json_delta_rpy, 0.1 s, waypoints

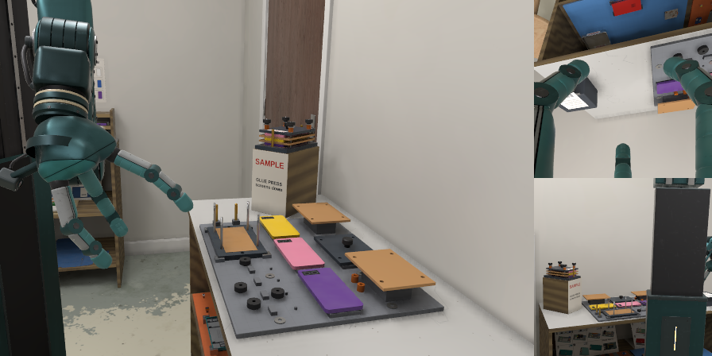R 304 -242 224, 43 17 -89, 25 92 29, 106, tips 0 -46 160, 45 26 159, -75 43 152. Base. Camera 567 -718 425, -16 96 -24, 98 17 3

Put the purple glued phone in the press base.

{"arm": {"position": {"x": 0.6, "y": 0.9, "z": 0.7}, "rotation": {"roll": -0.2, "pitch": 0.0, "yaw": -0.5}, "grip": 0.61, "thumb": {"thumb_x": 0.0, "thumb_y": 8.3, "thumb_z": -1.8}, "index": {"index_x": -14.9, "index_y": -8.1, "index_z": -0.9}, "middle": {"middle_x": -0.2, "middle_y": -0.1, "middle_z": 0.0}}}
